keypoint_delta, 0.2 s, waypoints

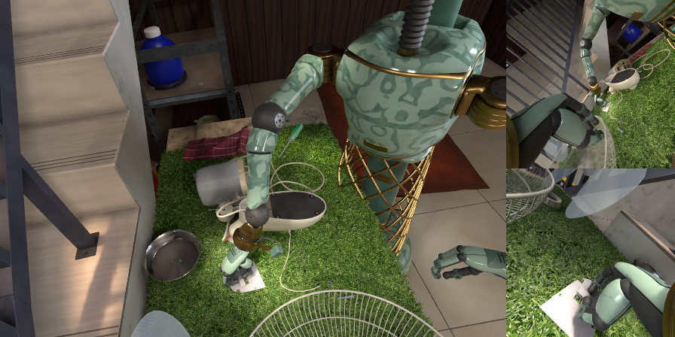R -104 737 341, 13 99 -9, -90 8 -44, 3, tips 15 27 91, 15 49 91, 6 38 53. L 307 581 267, -45 89 8, 85 45 -26, 9, tips 13 -29 105, 17 -50 105, 3 -50 105. Camera 740, -7 71 71, 100 10 0

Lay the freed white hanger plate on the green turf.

R500500500496500498504500502t500503499i500497499m500500500 L500500500t500500500i500500500m500500500
